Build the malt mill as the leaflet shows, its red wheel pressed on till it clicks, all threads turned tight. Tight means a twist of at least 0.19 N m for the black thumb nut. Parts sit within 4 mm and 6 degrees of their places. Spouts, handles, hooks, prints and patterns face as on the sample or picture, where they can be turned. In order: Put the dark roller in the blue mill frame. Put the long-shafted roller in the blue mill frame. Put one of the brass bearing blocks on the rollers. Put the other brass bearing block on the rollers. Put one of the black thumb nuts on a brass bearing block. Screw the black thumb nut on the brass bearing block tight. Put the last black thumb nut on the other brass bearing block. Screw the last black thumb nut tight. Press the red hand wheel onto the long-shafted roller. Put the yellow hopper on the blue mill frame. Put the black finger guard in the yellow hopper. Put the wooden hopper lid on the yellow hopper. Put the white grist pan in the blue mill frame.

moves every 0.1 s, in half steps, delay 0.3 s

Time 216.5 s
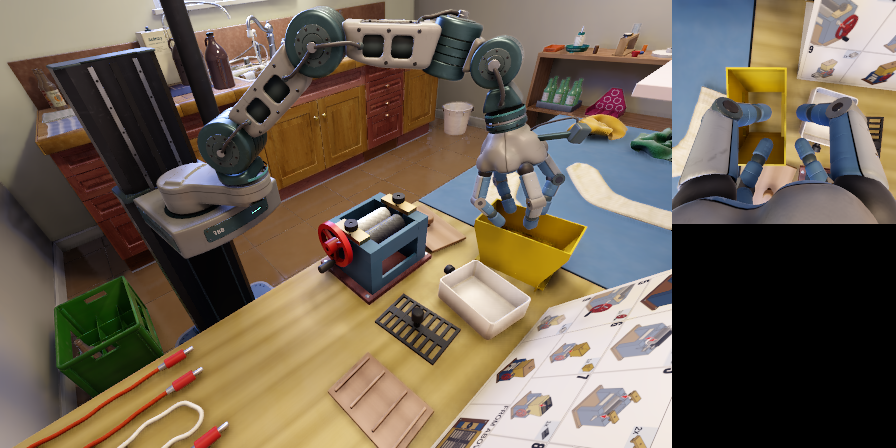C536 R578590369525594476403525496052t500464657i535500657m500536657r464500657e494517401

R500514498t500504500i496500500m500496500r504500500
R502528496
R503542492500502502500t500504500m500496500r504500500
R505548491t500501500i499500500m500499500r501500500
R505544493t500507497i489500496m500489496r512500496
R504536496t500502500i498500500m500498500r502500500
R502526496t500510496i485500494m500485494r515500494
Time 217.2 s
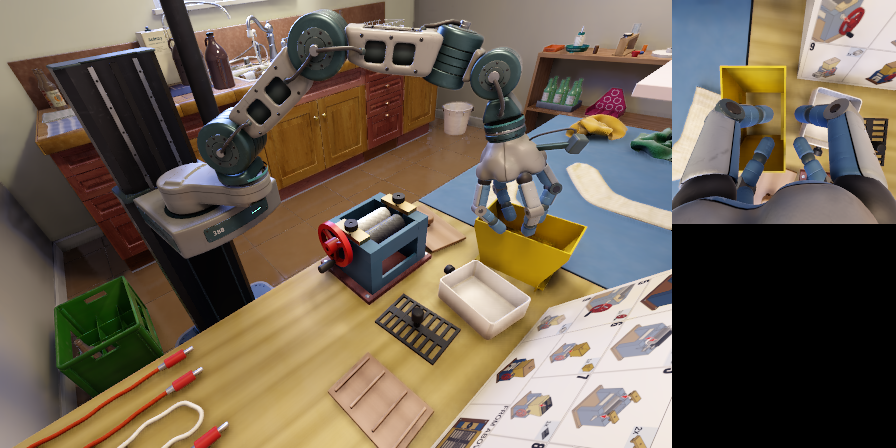C536 R579596368524594476403524497045t500469657i532500657m500532657r468500657e496520400

R502516498t500497502i503500502m500503502r497500502
Rt500507498i488500496m500488496r512500496
Rt500495502i507500503m500507503r493500503
R500500500
Rt500495502i509500503m500509503r491500503
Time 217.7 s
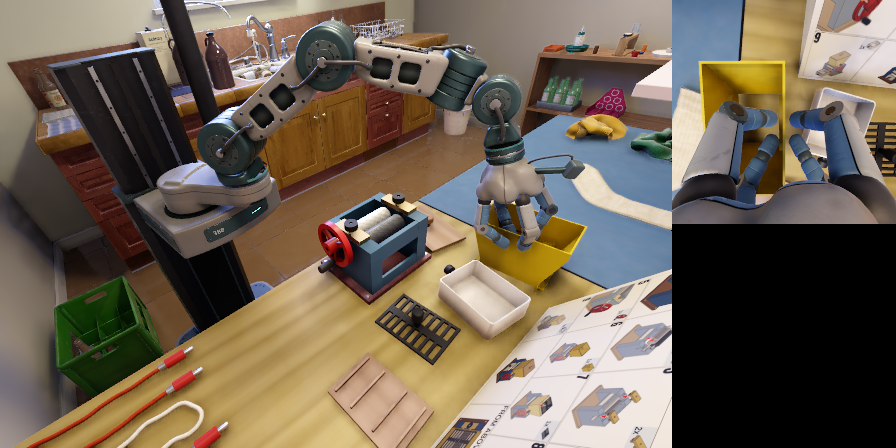C536 R580604367524594476403524497031t500474656i524500655m500524655r477500655e497523400

hold
Rt500503501i497500501m500497501r503500501
Rt500504500i497500500
Rt500505500i496500500
Rt500505500i496500500m500495500r505500500
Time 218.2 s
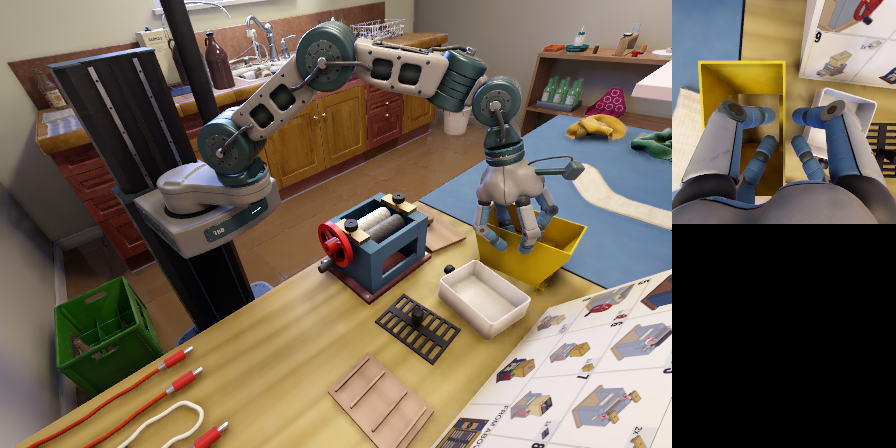C536 R580604367524594476403524497039t500471657i529500657m500529657r471500657e497523400

Rt500505500i496500500m500495500r505500500
Rt500505500i496500500m500495500r505500500
Rt500505500i496500500m500495500r505500500
Rt500505500i496500500m500495500r505500500
Rt500505500i496500500m500495500r505500500
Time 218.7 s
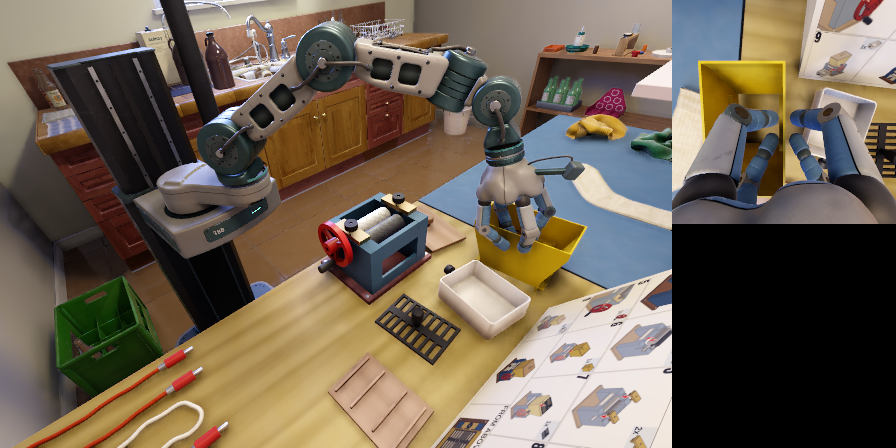C536 R580604367524594476403524497024t500479657i523500657m500521658r479500658e497523400

Rt500505500i496500500m500495500r506500500
Rt500505500i496500500m500495500r506500500
Rt500505500i496500501m500495500r506500500
Rt500500499i496500501m500499500r503500500
Rt500499499i495500500r500500499
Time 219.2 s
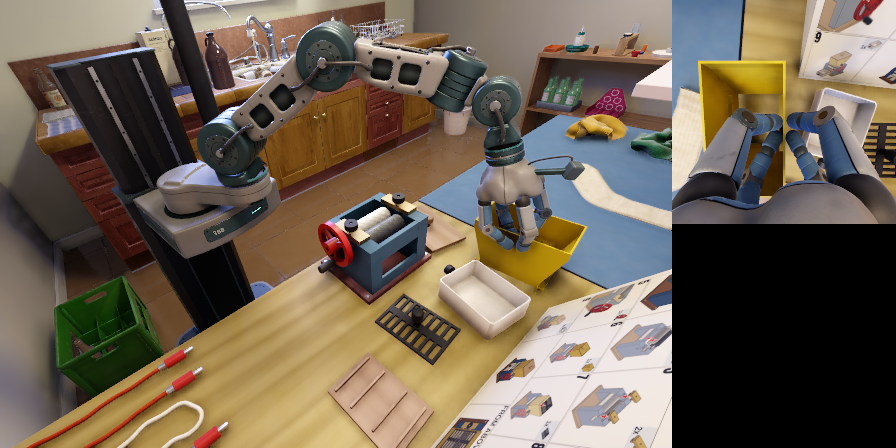C536 R580604367524594476403524497011t500486658i518500657m500515658r485500658e497523400

Rt500506497i494500497m500492496r508500496
Rt500514494i484500490m500481490r519500489
Rt500520490i475500483m500472482r529500482
Rt500520488i473500481m500470480r530500479
R500494500
